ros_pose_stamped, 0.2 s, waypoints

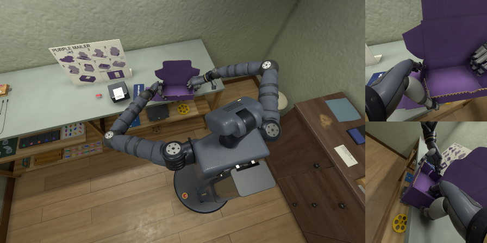R 570 -28 833, 7 24 -97, 25 94 25, 19, tips 15 31 124, 21 64 125, 4 66 125, -12 67 121, -27 66 109. L 599 175 852, 6 -57 -82, -99 5 -10, 96, tips 15 14 122, 22 -105 125, 4 -108 124, -12 -108 121, -28 -106 101. Base. Camera -113 254 1810, 42 -14 -90, -27 -96 2
right_pose: {position: {x: 0.5702, y: -0.0282, z: 0.8331}, orientation: {x: 0.129, y: 0.984, z: 0.124, w: 0.018}}
right_gripper: {position: 0.0188}
right_thumb: {thumb_x: 0.0151, thumb_y: 0.0312, thumb_z: 0.1239}
right_index: {index_x: 0.0213, index_y: 0.0644, index_z: 0.1249}
right_middle: {middle_x: 0.0040, middle_y: 0.0655, middle_z: 0.1254}
right_ring: {ring_x: -0.0124, ring_y: 0.0673, ring_z: 0.1210}
right_little: {little_x: -0.0268, little_y: 0.0657, little_z: 0.1094}
left_pose: {position: {x: 0.5992, y: 0.1747, z: 0.8518}, orientation: {x: 0.647, y: -0.702, z: 0.238, w: 0.180}}
left_gripper: {position: 0.0960}
left_thumb: {thumb_x: 0.0154, thumb_y: 0.0142, thumb_z: 0.1219}
left_index: {index_x: 0.0217, index_y: -0.1048, index_z: 0.1245}
left_middle: {middle_x: 0.0036, middle_y: -0.1079, middle_z: 0.1241}
left_ring: {ring_x: -0.0121, ring_y: -0.1084, ring_z: 0.1205}
left_little: {little_x: -0.0282, little_y: -0.1065, little_z: 0.1009}
base: {forward: 0.0000, left: 0.0000, turn_left: 0.000}

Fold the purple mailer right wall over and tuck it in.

right_pose: {position: {x: 0.5697, y: -0.0262, z: 0.8323}, orientation: {x: 0.129, y: 0.978, z: 0.165, w: 0.019}}
right_gripper: {position: 0.0024}
right_thumb: {thumb_x: 0.0201, thumb_y: 0.0692, thumb_z: 0.1039}
right_index: {index_x: 0.0203, index_y: 0.0413, index_z: 0.1159}
right_middle: {middle_x: 0.0040, middle_y: 0.0525, middle_z: 0.1204}
right_ring: {ring_x: -0.0124, ring_y: 0.0633, ring_z: 0.1200}
right_little: {little_x: -0.0268, little_y: 0.0627, little_z: 0.1084}
left_pose: {position: {x: 0.5991, y: 0.1749, z: 0.8515}, orientation: {x: 0.648, y: -0.700, z: 0.238, w: 0.184}}
left_gripper: {position: 0.0907}
left_thumb: {thumb_x: 0.0148, thumb_y: 0.0140, thumb_z: 0.1224}
left_index: {index_x: 0.0067, index_y: -0.1198, index_z: 0.1135}
left_middle: {middle_x: 0.0125, middle_y: -0.0828, middle_z: 0.1242}
left_ring: {ring_x: -0.0121, ring_y: -0.1086, ring_z: 0.1205}
left_little: {little_x: -0.0281, little_y: -0.1062, little_z: 0.1005}
